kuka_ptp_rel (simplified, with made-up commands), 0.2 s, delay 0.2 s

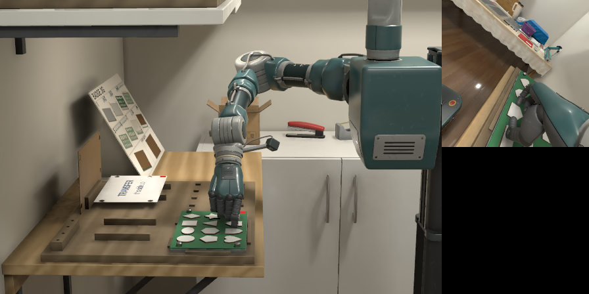R joints 91 44 -111 124 86 -36 -12, 369 13 25, 0 0 -100, 1 100 0, 15, tips 17 26 107, 17 66 108, 7 45 63, -10 43 56, -22 42 51. Torso joints 715. Base. Camera 332 1579 571, 4 -97 -23, -100 -4 -1

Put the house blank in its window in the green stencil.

GRIP(17.9)
SET_thumb({thumb_x 0.4, thumb_y -2.1, thumb_z 0.0})
SET_index({index_x 0.1, index_y 2.6, index_z 0.2})
